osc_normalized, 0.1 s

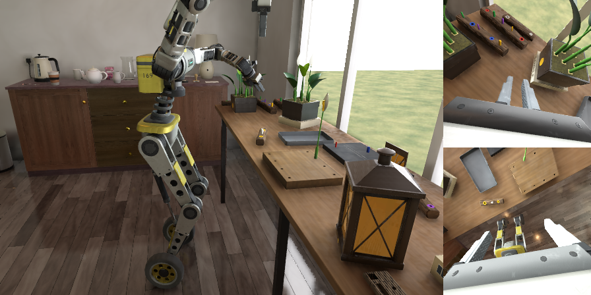R 428 -184 1303, 0 0 -100, 0 -100 0, 110. L 455 356 992, 52 47 -71, 70 -72 4, 20. Base. Camera 381 -1478 1315, -8 93 -35, 100 9 1

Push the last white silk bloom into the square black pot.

[-0.001, -0.003, 0.001, 0.000, 0.000, 0.000, -1.00, 0.000, 0.000, 0.000, 0.000, 0.000, 0.000, 0.64, 0.000, 0.000, -0.043]
